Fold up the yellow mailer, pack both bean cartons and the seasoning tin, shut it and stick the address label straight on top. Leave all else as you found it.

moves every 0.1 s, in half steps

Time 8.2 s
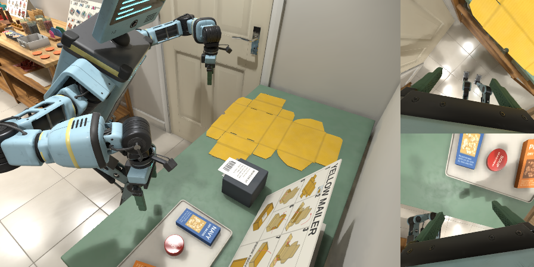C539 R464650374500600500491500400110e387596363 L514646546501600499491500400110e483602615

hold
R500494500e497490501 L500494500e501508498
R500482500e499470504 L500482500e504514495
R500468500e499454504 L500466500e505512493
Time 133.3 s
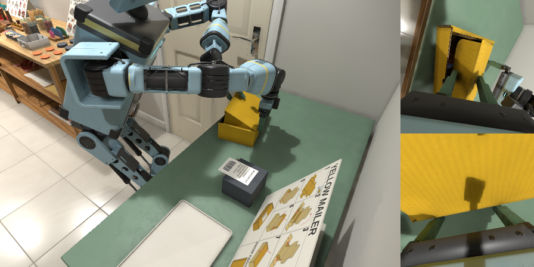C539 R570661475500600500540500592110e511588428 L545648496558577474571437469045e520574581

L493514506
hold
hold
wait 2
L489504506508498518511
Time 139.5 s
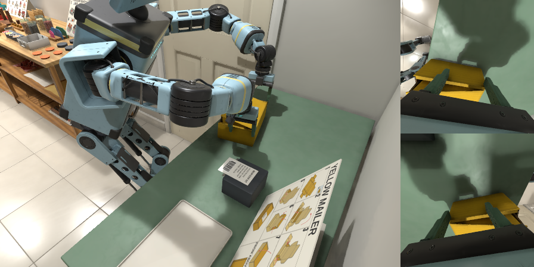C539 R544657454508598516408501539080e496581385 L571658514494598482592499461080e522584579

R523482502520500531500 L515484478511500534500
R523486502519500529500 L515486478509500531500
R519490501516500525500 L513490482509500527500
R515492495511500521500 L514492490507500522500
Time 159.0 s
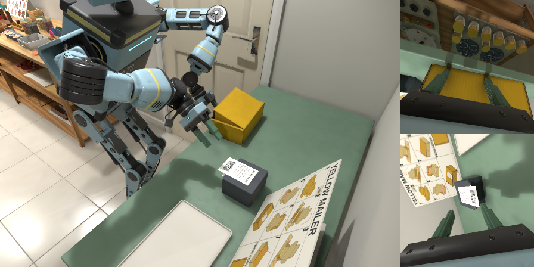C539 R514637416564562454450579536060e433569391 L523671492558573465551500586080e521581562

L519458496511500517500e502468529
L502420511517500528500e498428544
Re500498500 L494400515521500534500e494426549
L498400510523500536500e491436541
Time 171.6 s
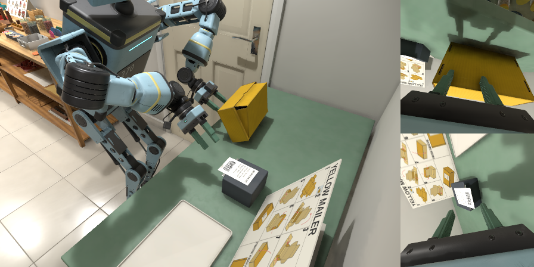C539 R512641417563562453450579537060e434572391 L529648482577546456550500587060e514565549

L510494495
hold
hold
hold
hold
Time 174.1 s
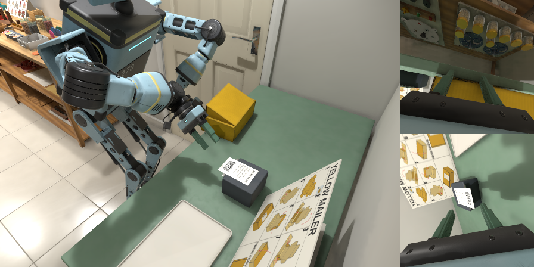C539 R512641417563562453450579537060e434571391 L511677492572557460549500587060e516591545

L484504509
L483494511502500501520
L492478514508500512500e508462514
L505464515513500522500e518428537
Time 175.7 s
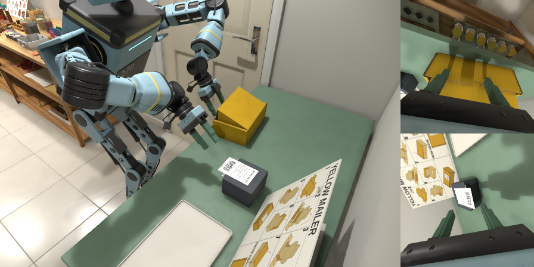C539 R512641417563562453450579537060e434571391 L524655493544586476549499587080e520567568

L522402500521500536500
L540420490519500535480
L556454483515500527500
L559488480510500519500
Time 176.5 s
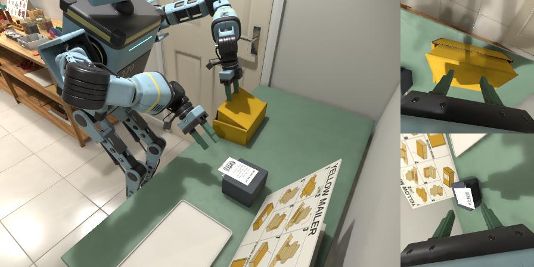C539 R512641417563562453450579537060e434572391 L537638489517598491549500587060e519564568

hold
L501500498
L500504500
L499522502501498503500
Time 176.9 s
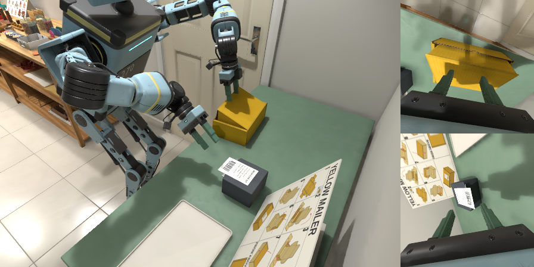C539 R512641417563562453450579537060e434572391 L537639489517598491549500587060e519564568

L500542506502496505500
L499542504503498508500
L497534503505500508500
L497530503505500508500
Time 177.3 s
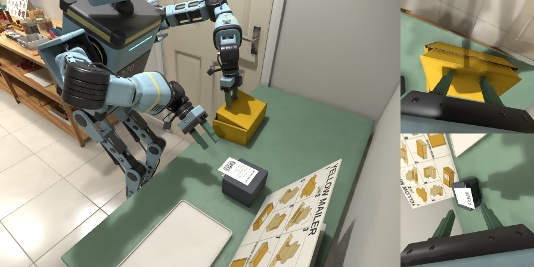C539 R512641417563562453450579537060e434572391 L536647490512599494548500588060e520569567

L497530501503500508500
L497528501503500508500
L497526501506500507500
L499516502
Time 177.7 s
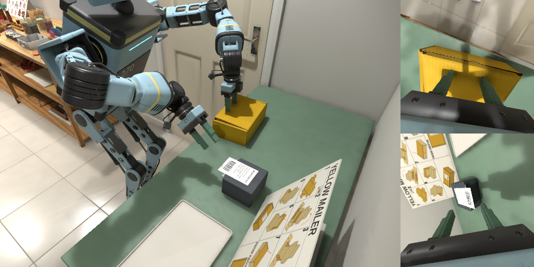C539 R512641417563562453450579537060e434572391 L536653491506600497548499588060e521574565

hold
hold
L500508500501498503500
L499512502502500505500
L499514502503500508500
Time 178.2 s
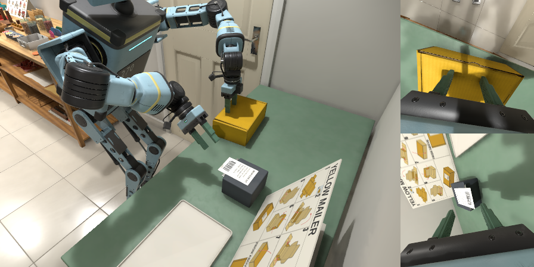C539 R512641417563562453450579537060e434572391 L536654491504600498548500588060e521575564

L500514500504500506500
L500510500
hold
hold
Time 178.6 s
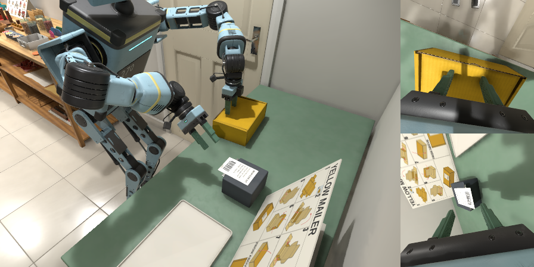C539 R512641417563562453450579537060e434572391 L536656491501600500548500588060e521577563

R515530493500498500500 L506460507
R532558484 L518426515500500500472e496454522
R542558473e518548503 L547436533500500500500
R550540465e509546499 L571472550501500503500
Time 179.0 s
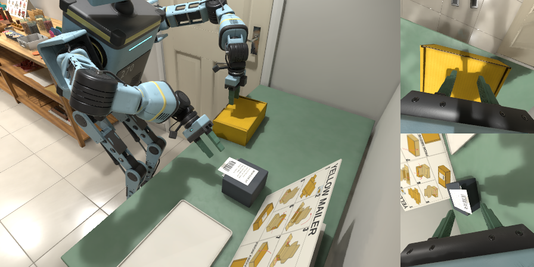C539 R518650414564562453450579536060e437578391 L540645495502600500548500588041e521571567

R548524465e506526500 L585488558
R541508471500500500460e510506506 L587490559501500503500
R522502483500500500460 L586490561
R506500496500500500460 L577490555
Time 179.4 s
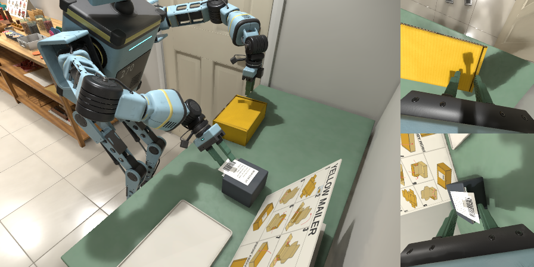C539 R526653408563562453450579536042e439581392 L559642508500600500548500588032e522573573

R501500498501500498460 L549496534
R507496494499500497472 L519498512
hold
hold
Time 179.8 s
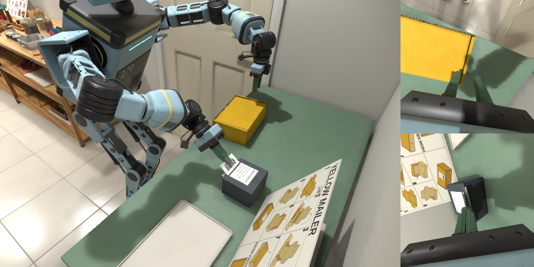C539 R527653408564561453450579536000e439581392 L566642512500600500548500588032e522574574

hold
hold
hold
R494468504
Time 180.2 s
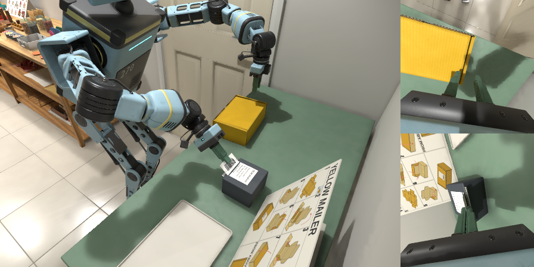C539 R527653408564561453451579536000e439581392 L565642512500600500548500588032e522574574

R488436510
R478412517e474450490
R470410529500498500500e474446496
R481420561500496500500e500452511
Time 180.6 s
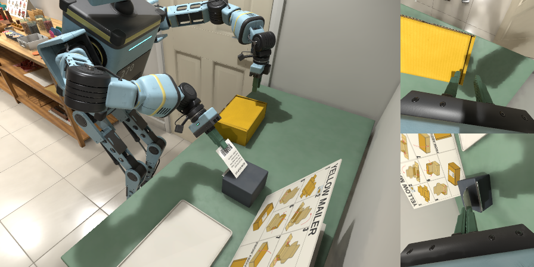C539 R522636412564561454450579536000e434572390 L565642512500600500548500588032e522574574

R497440591500494500500e534460530
R521468613500494500500
R539494622500496500500
R547504625500496500500e595500581
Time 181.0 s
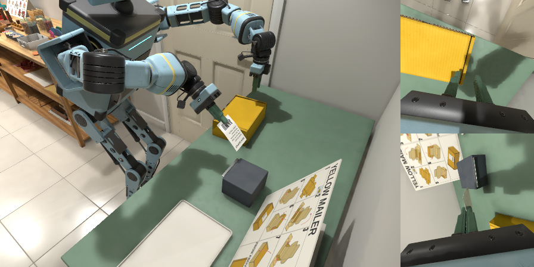C539 R525629434566561456449579534000e447567400 L565642512500600500548500588032e522574574

R547502625500496500500e588498589
R546500627500494500500e580502595
R546502627500494500500e572508598
R545504624500494500500e564516601
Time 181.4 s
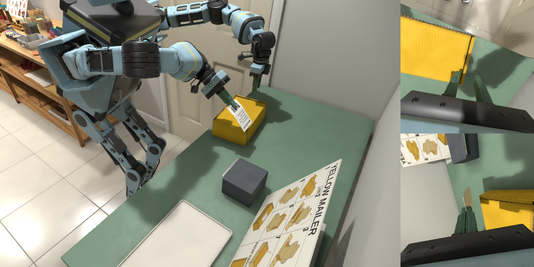C539 R535629462567561459447579532000e465568421 L565642512500600500548500588032e522574574

R545500624e553514602 L501500498500500500500
R539506616502496501500e544518598
R535500599500494500500
R521500557 L500498500
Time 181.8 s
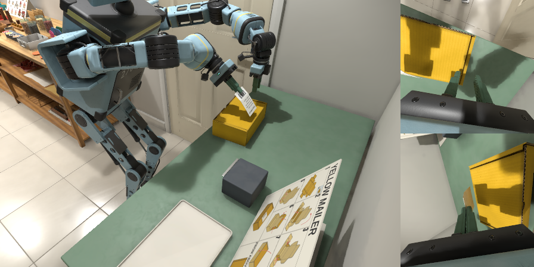C539 R544630486568562461446579530000e474571442 L565642512500600501548500588032e522574574

R508500518
R501500498
hold
hold
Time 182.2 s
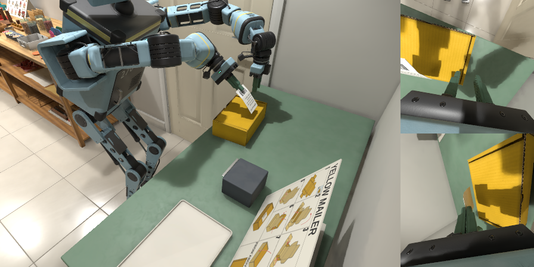C539 R545630489569561461446579529000e475572444 L565642512500600500548500588032e522574574

hold
R496522500 L484506475
R489544502 L469510447500502500500
R483552506500498500500 L461512434
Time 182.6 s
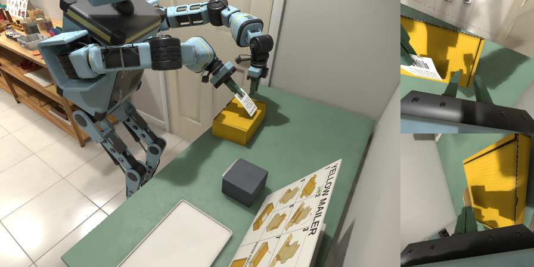C539 R543636489569561461446579529000e475574445 L561643505500600501549500587032e522575571

R479548511 L462512436500502500500
R478550513 L461516438500502500500
R479550511 L463520441500502500500
R486548508 L462524443
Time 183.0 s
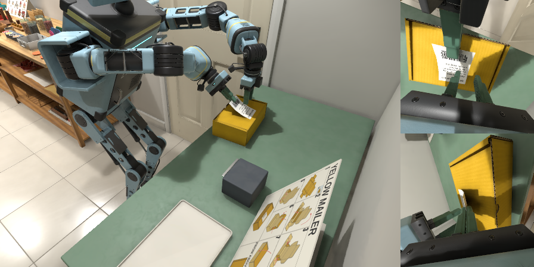C539 R539646491569561462446579529000e477580446 L553647492500600501550499587032e520577560

R492544503 L464530448
R497526501 L477534470
L493534491
L500530500
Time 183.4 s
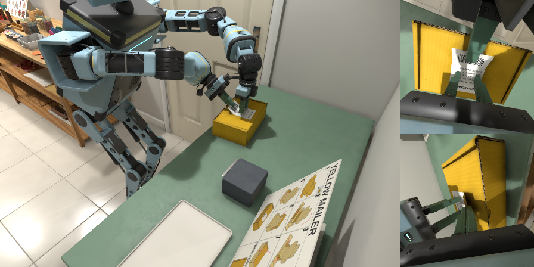C539 R538651492569561462446579529000e477584447 L549654486499600501550499587032e519581554

R499500502500500500514 L499524502
R500496500 L500512500
hold
R499494502
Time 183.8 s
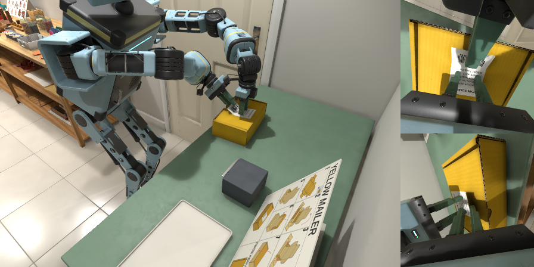C539 R538651492569561462446579529014e477584447 L549655486500600500550500587032e519582554

R497498503
R478496513
R459496523
R470496516
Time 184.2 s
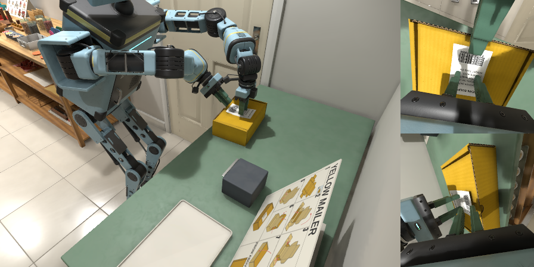C539 R532650495569561462446579529014e477583448 L549655486500600500550500587032e519582554

hold
R501500498
hold
R498498495502500501500 L500508500
R484488470506500511500 L503494499
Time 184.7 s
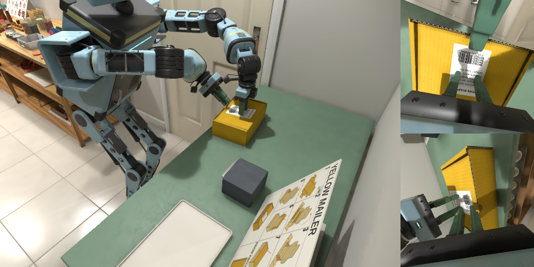C539 R532649495569562462446579529014e477583448 L549655486500600500550500587032e519582554

R468476445511500521500 L511482494
R459470429514500525500e467458406 L534480479
R457470428514500525540 L547494471
R461470427514500525540 L533516481
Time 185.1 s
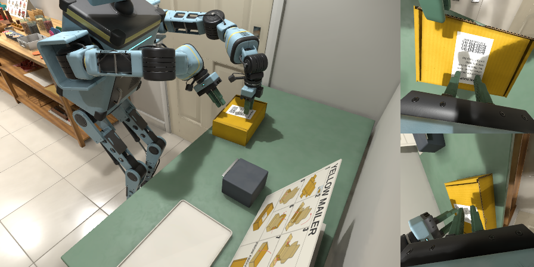C539 R523643481558575469434566536022e471575430 L555652482499600501550500587032e517584547

R464474426514500525540 L513528494
R466472425512502524533 L504520501
R467472423510502523500 L501510503
R470474422511500521500 L499496504
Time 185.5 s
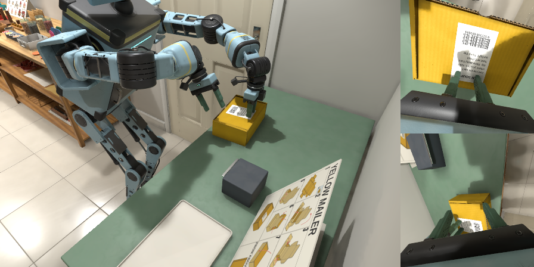C539 R516637465543587476424550542070e459571411 L556655481500600500550500587032e516586545

R472476421511500521500 L491484507
R472474427511500521500 L469478520
R473476432511500521500e442488454 L444482534e521454562
R481484454508500514500 L430494544
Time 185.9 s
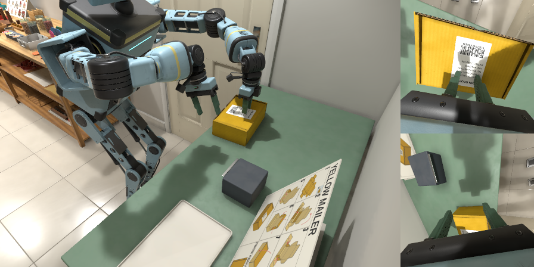C539 R510632449529594484417533545070e445570399 L550652485500600501550499587032e519580553

R493492480 L422506547
L442520535
L473530515
L493526502
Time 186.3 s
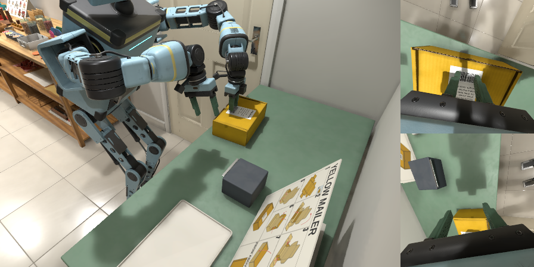C539 R509631447527595485416531545070e443569397 L538655492500600501550499587032e521577563

L500512500
L500494500
L500472500
L501468498
